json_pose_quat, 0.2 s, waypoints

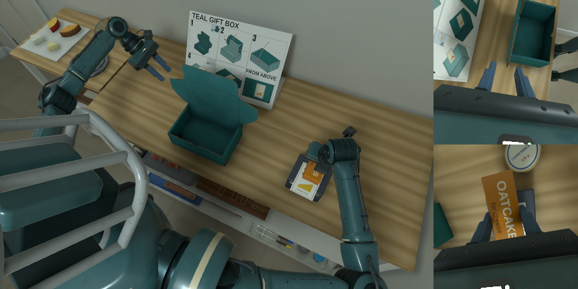R 494 -371 997, 30 11 -95, -6 -99 -13, 51. L 599 231 1072, 3 -63 -78, -100 5 -7, 36. Base. Camera 55 -288 1778, 42 27 -87, 41 -91 -8
{"right": {"position": [0.494, -0.371, 0.997], "rotation": [0.060, -0.986, 0.039, -0.149], "gripper": 0.051}, "left": {"position": [0.599, 0.231, 1.072], "rotation": [0.217, 0.642, -0.690, 0.254], "gripper": 0.036}, "base": [0.000, 0.000, 0.000]}

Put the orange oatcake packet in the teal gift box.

{"right": {"position": [0.489, -0.313, 1.003], "rotation": [0.071, -0.987, 0.038, -0.137], "gripper": 0.040}, "left": {"position": [0.597, 0.231, 1.070], "rotation": [0.249, 0.640, -0.685, 0.243]}}
